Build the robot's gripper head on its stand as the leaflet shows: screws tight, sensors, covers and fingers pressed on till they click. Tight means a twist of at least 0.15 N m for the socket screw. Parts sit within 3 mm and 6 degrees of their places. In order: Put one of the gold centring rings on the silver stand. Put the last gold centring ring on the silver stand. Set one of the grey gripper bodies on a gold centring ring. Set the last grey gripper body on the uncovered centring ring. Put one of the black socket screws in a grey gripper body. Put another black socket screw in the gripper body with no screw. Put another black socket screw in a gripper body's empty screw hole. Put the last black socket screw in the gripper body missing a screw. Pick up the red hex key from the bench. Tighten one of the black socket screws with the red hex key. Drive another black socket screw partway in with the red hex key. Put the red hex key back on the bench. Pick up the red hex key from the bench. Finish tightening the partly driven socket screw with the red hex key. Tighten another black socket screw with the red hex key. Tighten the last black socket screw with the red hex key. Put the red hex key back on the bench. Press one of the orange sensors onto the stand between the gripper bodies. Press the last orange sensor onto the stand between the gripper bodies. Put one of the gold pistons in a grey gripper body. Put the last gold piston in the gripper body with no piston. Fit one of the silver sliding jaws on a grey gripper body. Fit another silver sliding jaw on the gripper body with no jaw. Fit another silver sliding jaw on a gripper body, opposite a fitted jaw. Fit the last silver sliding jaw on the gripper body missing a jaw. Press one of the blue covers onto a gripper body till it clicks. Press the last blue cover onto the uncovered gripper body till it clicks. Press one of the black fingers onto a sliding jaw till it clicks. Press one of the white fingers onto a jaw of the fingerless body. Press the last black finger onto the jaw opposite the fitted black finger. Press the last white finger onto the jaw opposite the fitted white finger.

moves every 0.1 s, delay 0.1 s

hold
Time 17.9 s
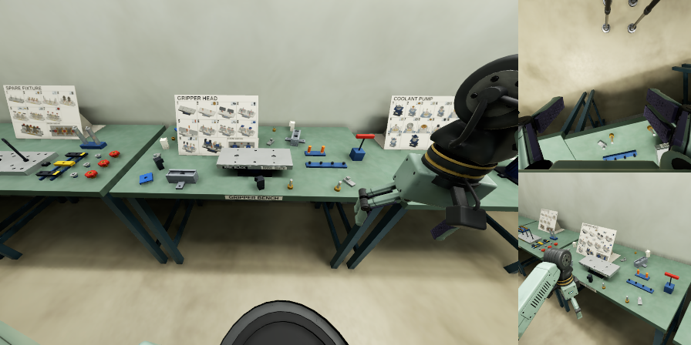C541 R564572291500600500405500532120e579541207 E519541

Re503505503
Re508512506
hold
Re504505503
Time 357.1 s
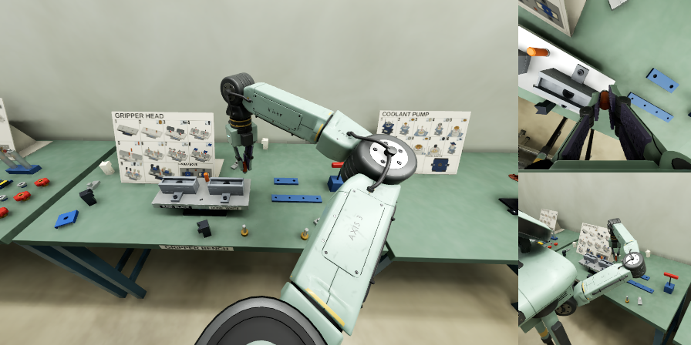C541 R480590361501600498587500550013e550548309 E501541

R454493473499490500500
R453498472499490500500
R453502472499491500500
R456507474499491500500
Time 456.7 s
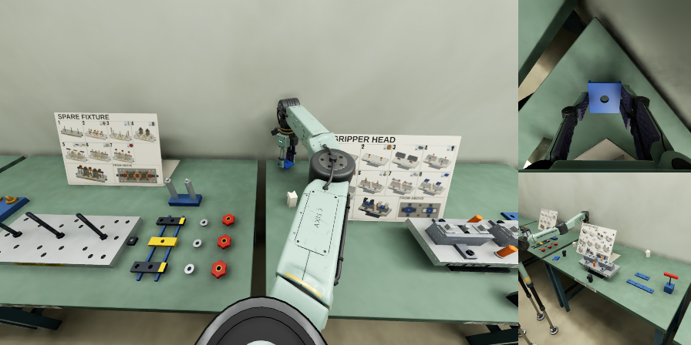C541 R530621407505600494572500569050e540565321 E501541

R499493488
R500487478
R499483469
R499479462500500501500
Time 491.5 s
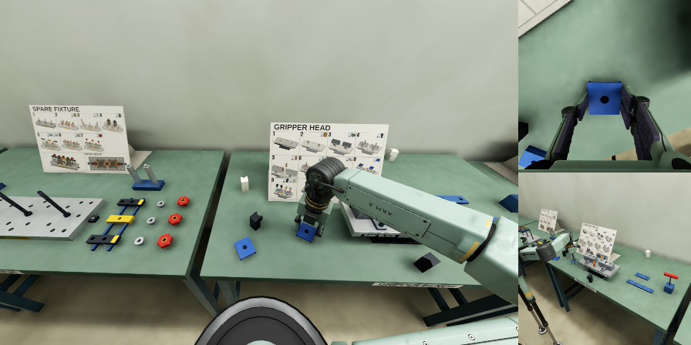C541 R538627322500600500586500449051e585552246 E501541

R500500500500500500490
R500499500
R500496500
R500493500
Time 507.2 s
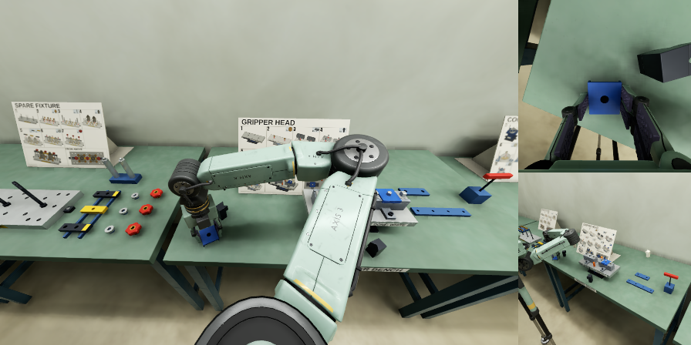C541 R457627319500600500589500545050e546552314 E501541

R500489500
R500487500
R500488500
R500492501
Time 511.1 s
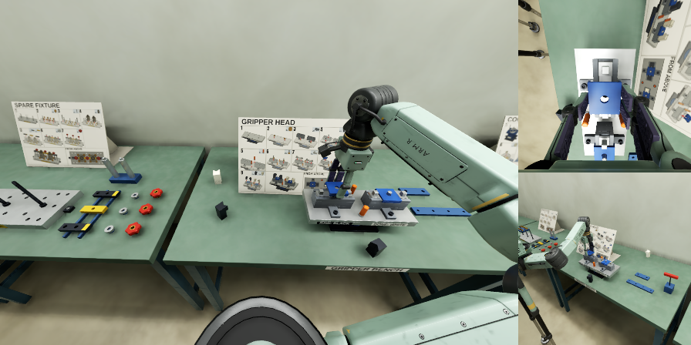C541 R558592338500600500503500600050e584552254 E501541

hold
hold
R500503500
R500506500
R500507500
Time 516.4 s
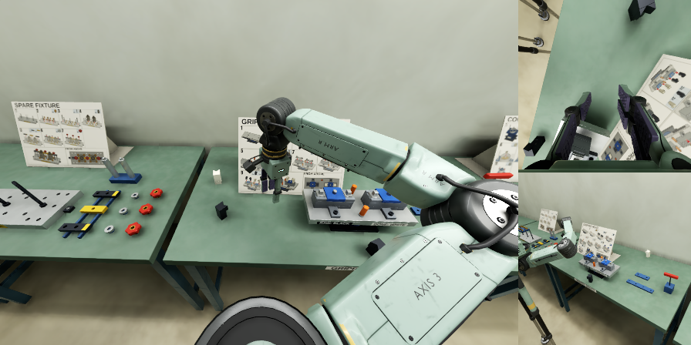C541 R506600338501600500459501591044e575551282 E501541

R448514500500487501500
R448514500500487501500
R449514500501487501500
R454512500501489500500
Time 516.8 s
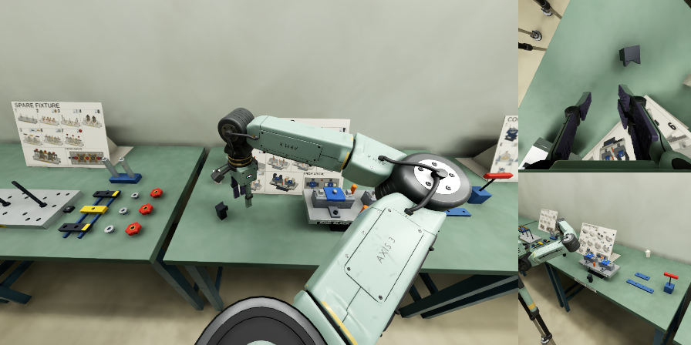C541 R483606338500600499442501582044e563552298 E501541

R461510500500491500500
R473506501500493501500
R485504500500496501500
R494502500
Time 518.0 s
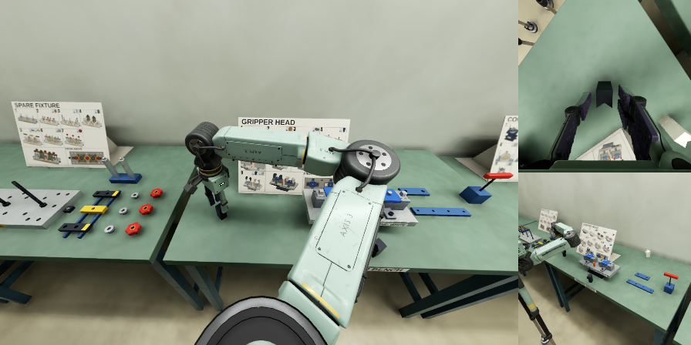C541 R465615339500600500430500572044e551554311 E501541

R500515500
R500512500
R500508500
R500504500
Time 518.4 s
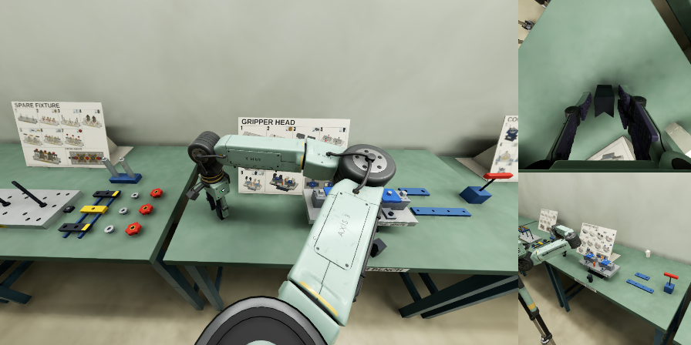C541 R465621339500600500430501572044e551557312 E501541

hold
R500500500
R500500500500499500460
R500500500500499500460
R500500500500500500460
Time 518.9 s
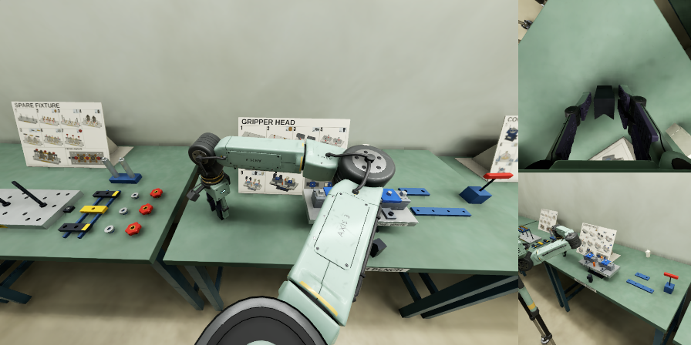C541 R465621339500600500430500571042e551558312 E501541

R500500500500500500461
hold
hold
hold
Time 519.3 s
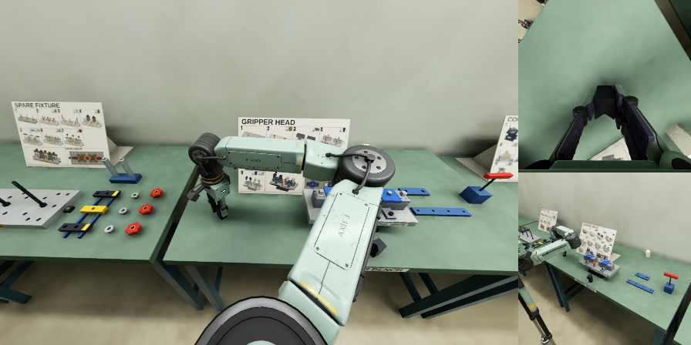C541 R465621339500600500430500571028e551558312 E501541

hold
R500498500
R500495500
R500490500
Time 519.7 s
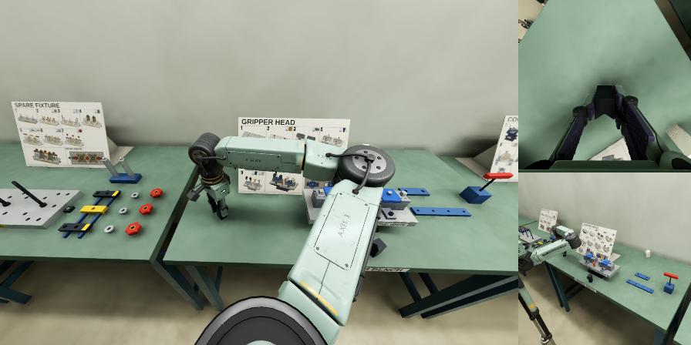C541 R465621339500600499430501571028e551557312 E501541

R500486500
R501485500
R500488500
R500493500
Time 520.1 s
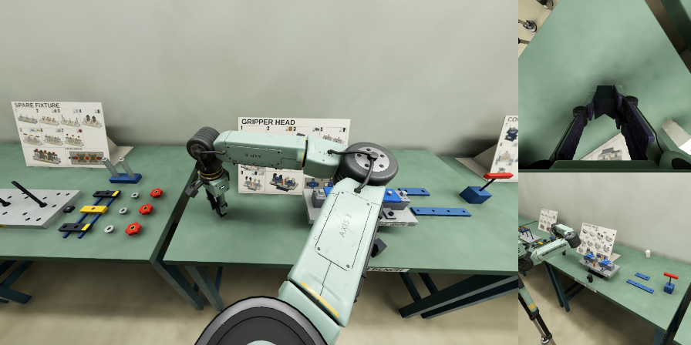C541 R465615339500600500430500571027e551555312 E501541

hold
R500499500
hold
hold
R505497500500502500500
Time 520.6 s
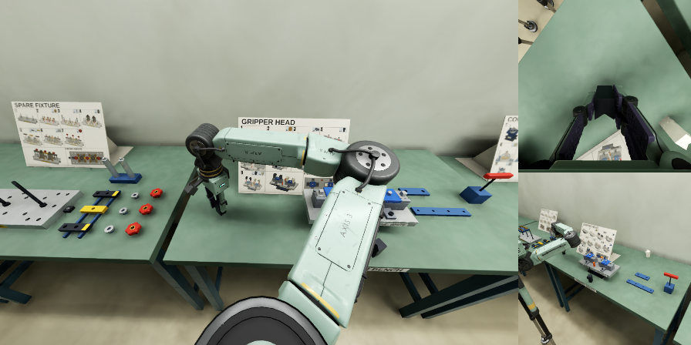C541 R465615339500600500430500571027e551555312 E501541

R513494500500504500500
R524489500500507500500
R533486500500509500500
R542482500500511500500
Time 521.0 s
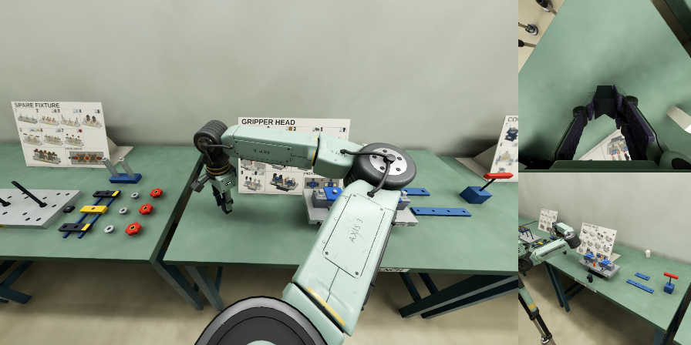C541 R474611339500600500437500577027e558553305 E501541

R546480499500513500500
R548480500500514500500
R548480500500513500500
R547480500500513499500
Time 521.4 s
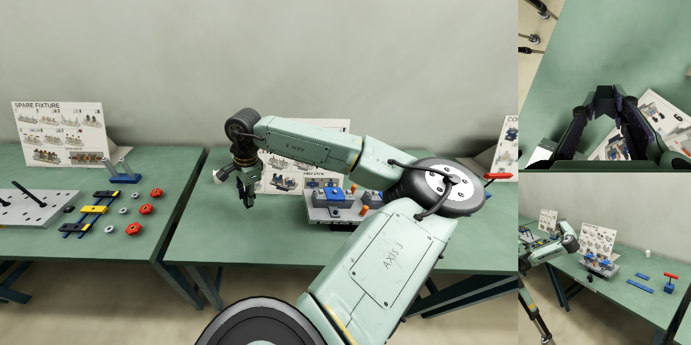C541 R494603339499600500453499588027e570551290 E501541

R548480500500514499500
R548480500499513499500
R548480500499513500500
R547480500500513500500e511493469
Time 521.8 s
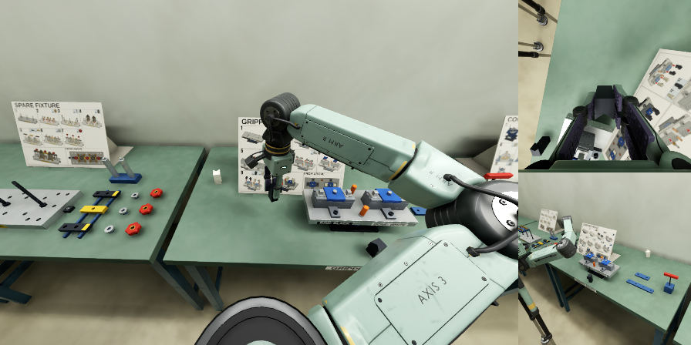C541 R515594338499600500471500596027e577550275 E501541

R548480500500514499500e509492470
R549481500500514499500e507493472
R548483500500513499500
R543486500500512499500
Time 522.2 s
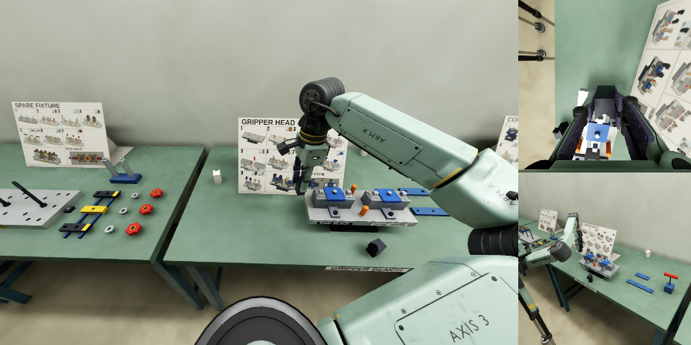C541 R533587338499600500489500599027e580548266 E501541

R536490500500510500500
R525495500500507500500
R514499500500504499500
R506500500500502499500
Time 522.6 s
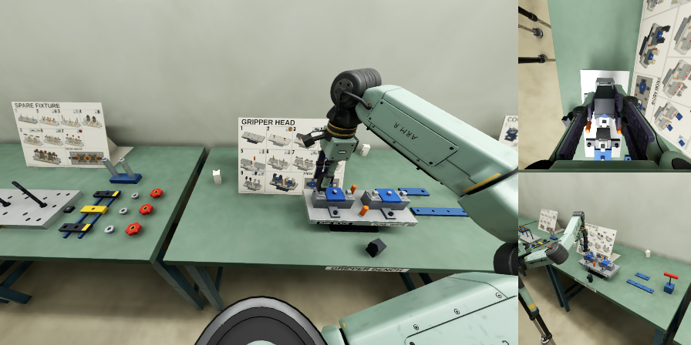C541 R547584338500600500502500600027e582547258 E501541

hold
R500499500
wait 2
R500502501
R499505501500499500500
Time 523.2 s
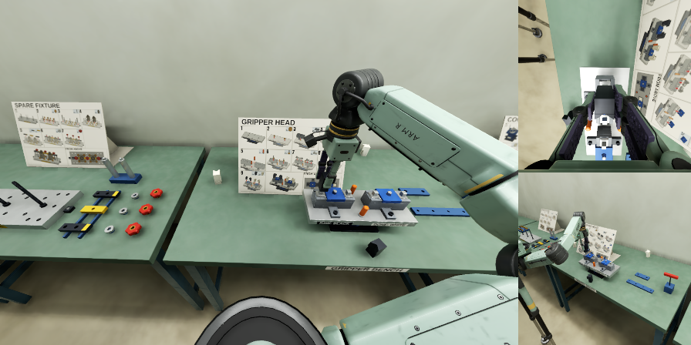C541 R548585338500600500503500600027e582547258 E501541

R499507500
R500507500
R501506500
R500506500
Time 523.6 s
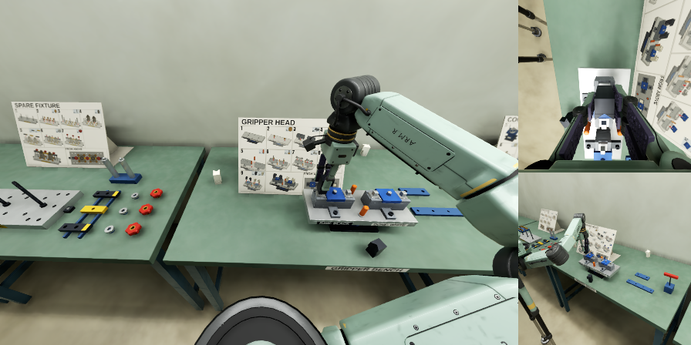C541 R548588339500600500502500600027e582549258 E501541

R500506499
R500506499
hold
hold
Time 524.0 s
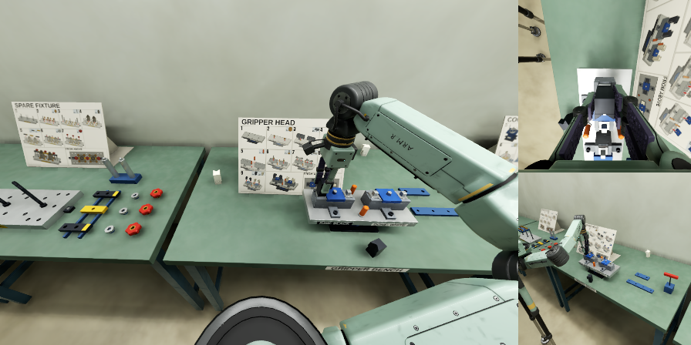C541 R548590338500600500502500600027e583550258 E501541

R500503500
R500505500
R500507500
R500509500
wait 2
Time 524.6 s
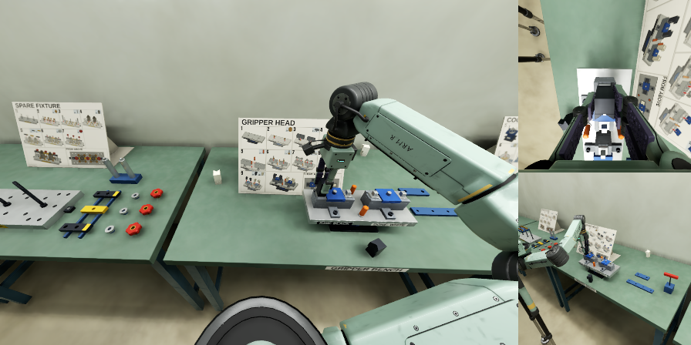C541 R548590339500600500502500600027e583550258 E501541

R500505500
R500502500
R500499500
R500496500
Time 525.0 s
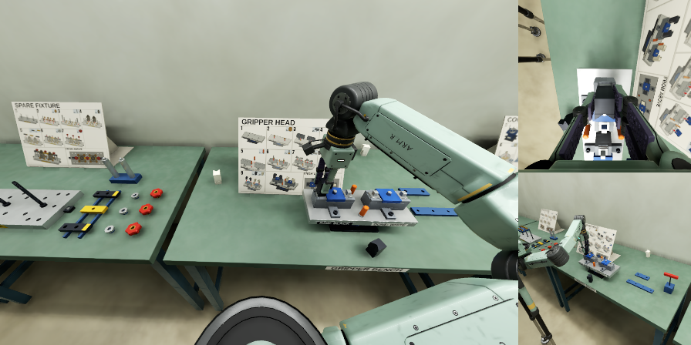C541 R548590338500600500502500600027e583550258 E501541

hold
hold
R500497500500500500511
hold
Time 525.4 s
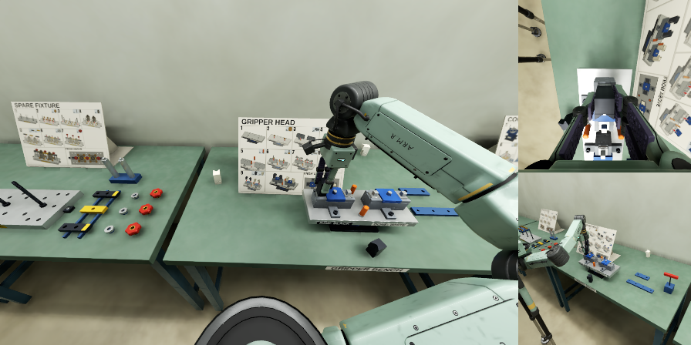C541 R548590338500600500502500600027e583550258 E501541

hold
hold
R500501500
hold
hold
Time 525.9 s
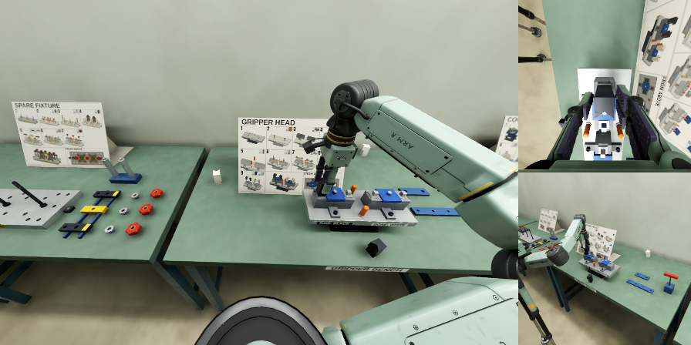C541 R548589339500600500502500600039e583550258 E501541

R500494500
R499486500
R495478502500502499500
R490474505500504500505
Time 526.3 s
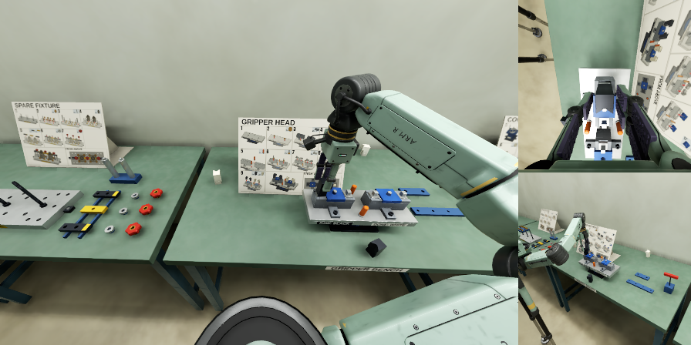C541 R547585339500600500502500600039e582549258 E501541

R480478510500508500500
R470484514500513500500
R460493519500516500500
R456499521500518500500
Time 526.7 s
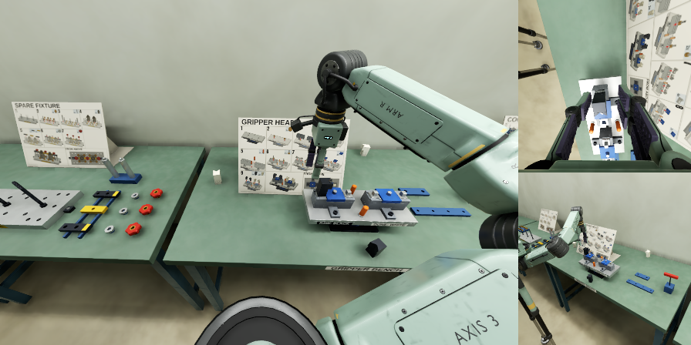C541 R535577345500600500520500598044e576539268 E501541

R454502522501519500500e481490534
R453502522501520500500e481498537
R453502522500519500500e479499537
R454502522500519500500e477504539
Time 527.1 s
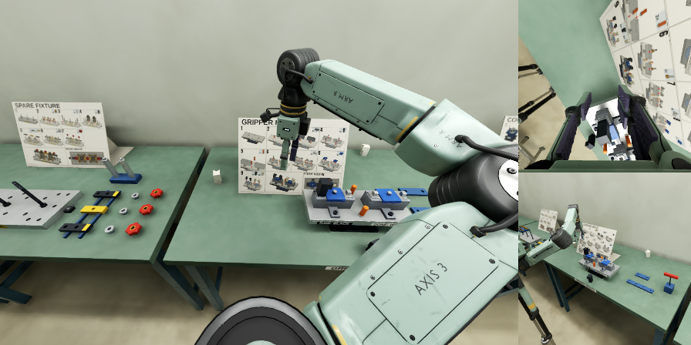C541 R514578354501600499548500588044e567536284 E501541

R454502521501519500500e475503536
R454503521501519501500e472499533
R453502522501519501500e470504535
R454502522501519500500e468505534
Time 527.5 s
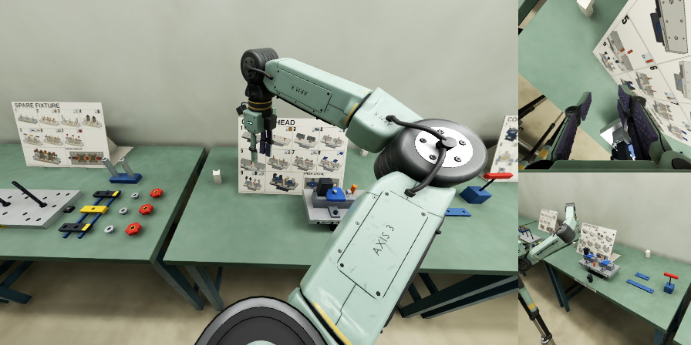C541 R497578362500600499568500573044e558537296 E501541

R453502522501519500500
R453502522501519500500
R456506521501518500500
R459511520501517500500
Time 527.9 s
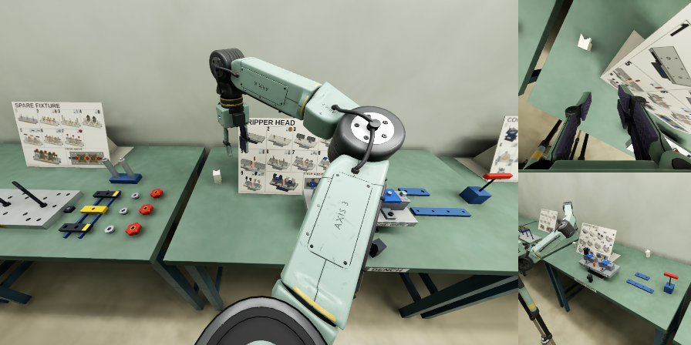C541 R474580373501600499588500548044e538537312 E501541

R464521517501515501500
R469532515501513501500
R475542512501511500500
R478548511501509500500
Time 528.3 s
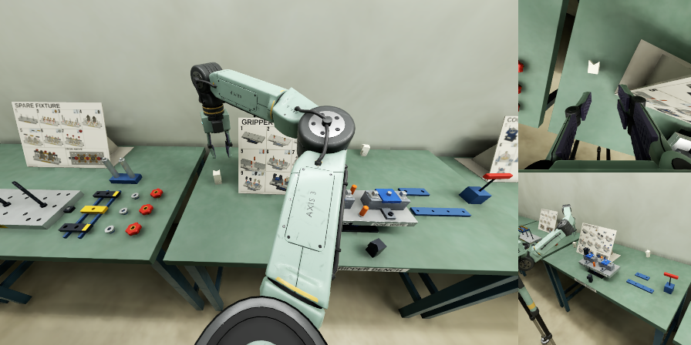C541 R461593380501600499595500530044e527542320 E501541

R482545509501507501500
R485539507500506501500
R490528505500505500500
R494517503501503500500
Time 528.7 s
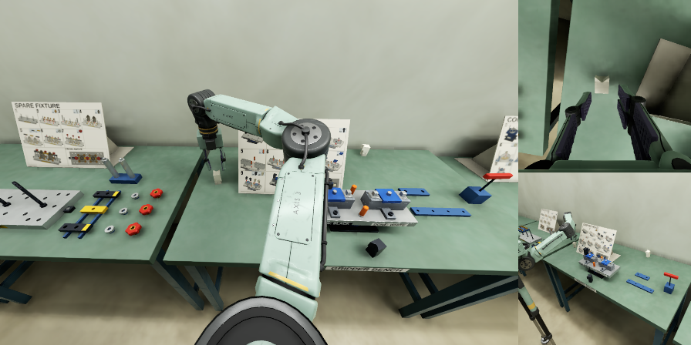C541 R454608383500600499598500521044e523549323 E501541

R498506501
R500502500
hold
hold
R500504501
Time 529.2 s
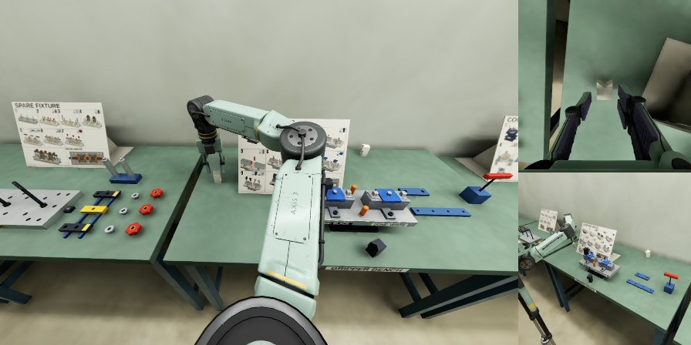C541 R453611383500600500598500520044e522550324 E501541

R500509501
R500513501
R500515500
R500515500
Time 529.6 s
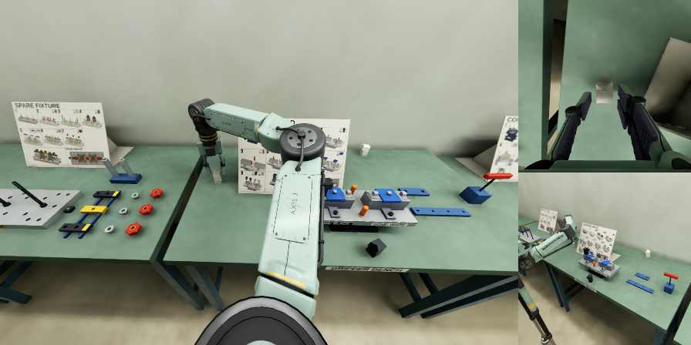C541 R453615384500600500598500520044e522553325 E501541

R500514500
R500512500
R500509500
R500505500
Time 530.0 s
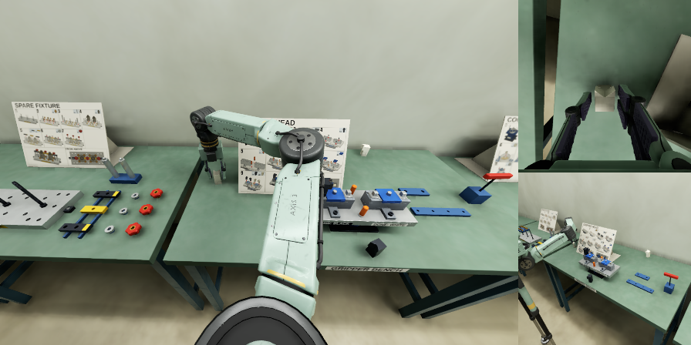C541 R453620384500600500598500520044e522555326 E501541

hold
hold
R500500500500500500460
R500500500500500500460
